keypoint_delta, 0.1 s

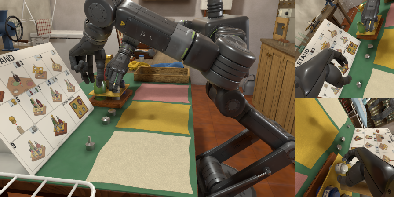R -135 311 944, -31 95 4, -19 -2 -98, 46, tips 15 16 125, 24 77 126, 6 77 125, -10 41 65, -21 38 59. L -152 193 643, 0 100 0, 66 0 -75, 36, tips 15 -21 124, 23 -72 126, 6 -72 125, -10 -40 66, -21 -39 60. Base. Camera 385, 0 36 93, 100 0 0

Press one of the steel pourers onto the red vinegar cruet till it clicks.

R501497500t500500500i500500500m500500500r500500501l500501501 L500500500t500500500i500500500m500499500r500500500l501500499
